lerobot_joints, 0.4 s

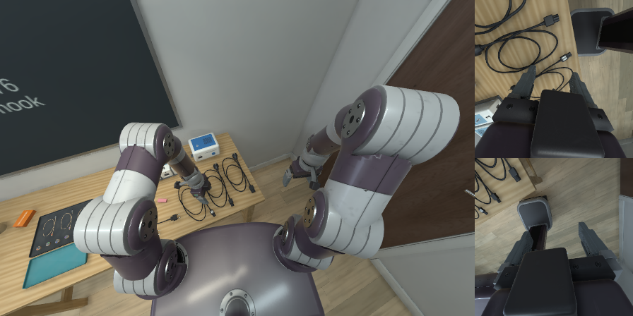R joints 25 2 18 131 0 29 -25, 290 -295 315, 0 0 -100, 0 -100 0, 94. L joints -10 20 50 99 41 16 -132, 352 95 157, -4 -17 -98, -98 22 0, 69. Torso joints 839. Base. Camera 14 -10 906, 58 -8 -81, -13 -99 0
{"right_j1.pos": 24.8, "right_j2.pos": 1.7, "right_j3.pos": 18.2, "right_j4.pos": 131.2, "right_j5.pos": 0.1, "right_j6.pos": 28.9, "right_j7.pos": -24.9, "right_grip.pos": 100, "left_j1.pos": -10.3, "left_j2.pos": 19.7, "left_j3.pos": 49.8, "left_j4.pos": 98.5, "left_j5.pos": 40.6, "left_j6.pos": 15.9, "left_j7.pos": -132.0, "left_grip.pos": 74, "t1.pos": 839.5, "forward.pos": 0.0, "left.pos": 0.0, "turn_left.pos": 0.0}

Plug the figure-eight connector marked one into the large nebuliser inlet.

{"right_j1.pos": 24.8, "right_j2.pos": 1.7, "right_j3.pos": 18.2, "right_j4.pos": 131.2, "right_j5.pos": 0.0, "right_j6.pos": 28.9, "right_j7.pos": -24.8, "right_grip.pos": 100, "left_j1.pos": -8.9, "left_j2.pos": 26.2, "left_j3.pos": 58.9, "left_j4.pos": 84.9, "left_j5.pos": 34.4, "left_j6.pos": 20.3, "left_j7.pos": -156.9, "left_grip.pos": 67, "t1.pos": 839.5, "forward.pos": 0.0, "left.pos": 0.0, "turn_left.pos": 0.0}
